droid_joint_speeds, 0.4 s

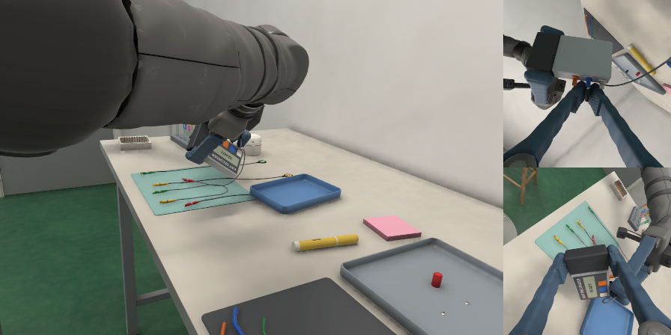R joints 71 35 -82 98 -77 67 -140, 452 41 157, -29 76 -58, 33 65 68, 59. L joints 38 47 -51 94 -58 58 114, 527 75 156, 8 -99 -15, 82 15 -56, 4. Camera 411 -622 320, 19 93 -31, 98 -19 5

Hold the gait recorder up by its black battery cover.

[0.00, 0.00, 0.00, 0.00, 0.00, 0.00, 0.00, 0.60, 0.02, 0.06, -0.03, 0.11, -0.08, -0.14, 0.08, 1.00]
